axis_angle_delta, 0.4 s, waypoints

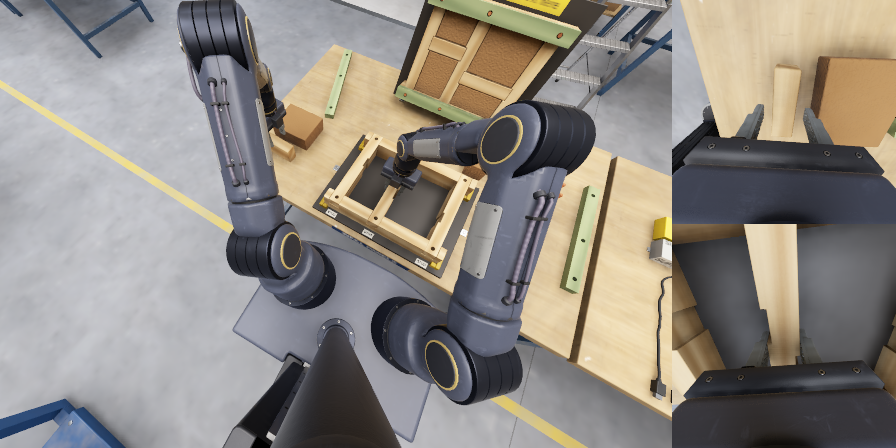R 473 36 52, 0 0 -100, -7 -100 0, 38. L 451 495 88, 0 0 -100, 99 -11 0, 57. Base. Head 28 69. Camera 23 28 754, 32 17 -93, 46 -89 0

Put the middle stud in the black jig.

right position: 0.0 0.1 0.0; rotation: -0.40 -0.63 -0.67 0.2; gripper: 2.6
left position: -0.1 -0.1 -4.1; rotation: 0.61 -0.78 0.17 0.1
base: 0.0 0.0 0.0
